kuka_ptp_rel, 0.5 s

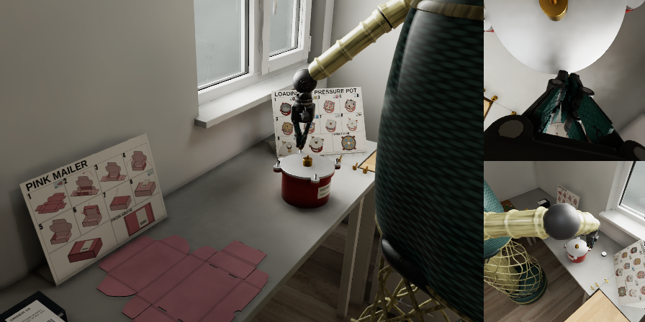R joints 108 32 38 95 -74 -49 -81, 774 -229 178, 0 0 -100, 77 64 0, 3. Torso joints 838. Base. Camera -343 757 810, 76 -49 -44, -54 -84 0

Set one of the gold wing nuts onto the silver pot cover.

PTP_REL {A1 -0.53, A2 -0.92, A3 -0.88, A4 -0.73, A5 0.51, A6 0.99, A7 5.64}
GRIP(0.0)
